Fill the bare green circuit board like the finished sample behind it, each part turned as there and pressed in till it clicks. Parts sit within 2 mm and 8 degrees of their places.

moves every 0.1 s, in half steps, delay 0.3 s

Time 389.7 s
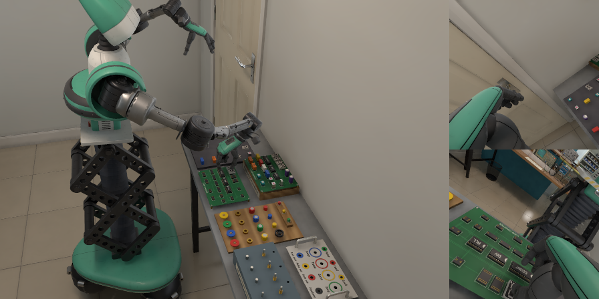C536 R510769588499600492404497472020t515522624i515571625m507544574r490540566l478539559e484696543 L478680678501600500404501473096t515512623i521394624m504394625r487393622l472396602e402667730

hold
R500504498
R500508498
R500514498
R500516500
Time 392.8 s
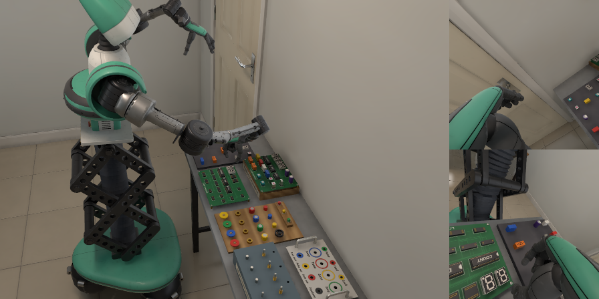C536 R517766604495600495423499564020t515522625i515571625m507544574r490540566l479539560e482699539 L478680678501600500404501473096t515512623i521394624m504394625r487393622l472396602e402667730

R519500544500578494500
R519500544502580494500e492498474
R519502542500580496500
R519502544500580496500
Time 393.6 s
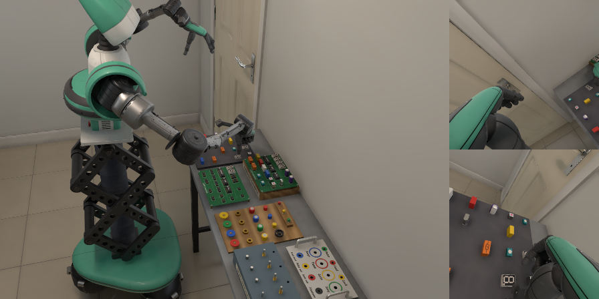C536 R526766621497600500523501597020t515522625i515571625m507544574r490540566l479539560e479701529 L478680678501600500404501473096t515512623i521394624m504394625r487393622l472396602e402667730

R517508540500580496500
R513510534500574496500
R512508526498562496500
R508510518498544498500
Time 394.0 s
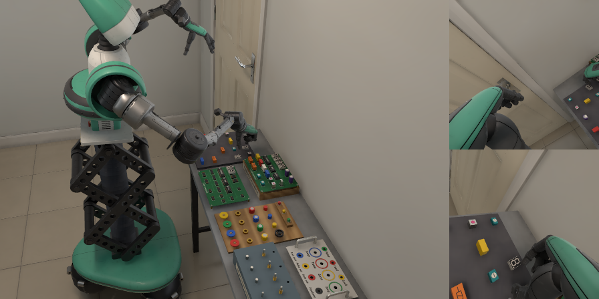C536 R530767630499600502570500571020t515522625i515571625m507544574r490540566l479539560e478705536 L478680678501600500404501473096t515512623i521394624m504394625r487393622l472396602e402667730

R504508510498528498500
R500506504498514498500
hold
hold
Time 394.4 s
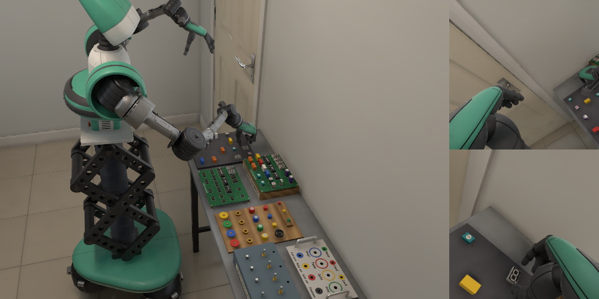C536 R533769636501600502594499535020t515522625i515571625m507544574r490540566l479539560e476711548 L478680678501600500404501473096t515512623i521394624m504394625r487393622l472396602e402667730

R498514498500500500500
R498524496t500502500i500499501
R498524496t500503499i500499500
R500512500t501508498i501494499m500500498r500500498l500500498
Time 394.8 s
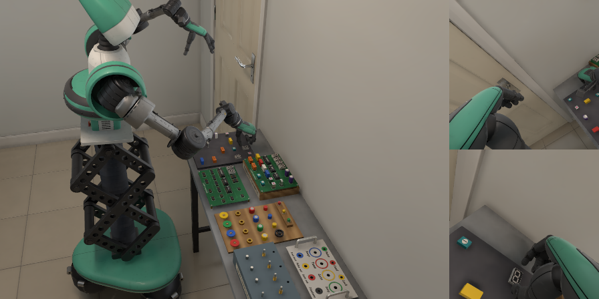C536 R533770637501600501596498529020t515522625i515571625m507544574r490540566l479539560e475712550 L478680678501600500404501473096t515512623i521394624m504394625r487393622l472396602e402667730

Rt500501500i500499500m499500500r500501500l500499500
R500504500t500504500i500496500m500500499
Rt500506499i500493499m500500497r500501498l500500498
Rt501509498i501491498l501500497
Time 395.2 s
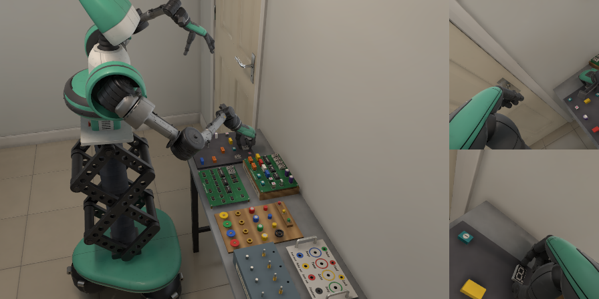C536 R533774636501600501596498529016t515525624i516570625m507544574r490540566l479539559e474713551 L478680678501600500404501473096t515512623i521394624m504394625r487393622l472396602e402667730

Rm500500497r500500497
R500496498t501510498i501491498m500500497r500500497l501501497
R500490498m500500497
R502488500m500500497r500500497l500500498
